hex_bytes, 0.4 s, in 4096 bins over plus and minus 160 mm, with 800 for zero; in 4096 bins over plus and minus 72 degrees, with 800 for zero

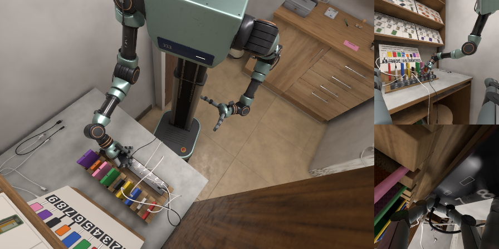R -189 929 206, 54 73 -42, 13 42 90, 48, tips 0 -11 144, 12 104 128, -12 5 141. L 201 801 461, -94 -20 -27, -29 5 96, 126, tips 0 96 132, 12 -103 128, -12 -103 128. Base. Camera 1848, 11 90 43, 99 -12 0

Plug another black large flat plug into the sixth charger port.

8087F88097FC7FE8007FC8007038698008008008009AA8717FE7FC804800800800000800800800800800800800800800800800800
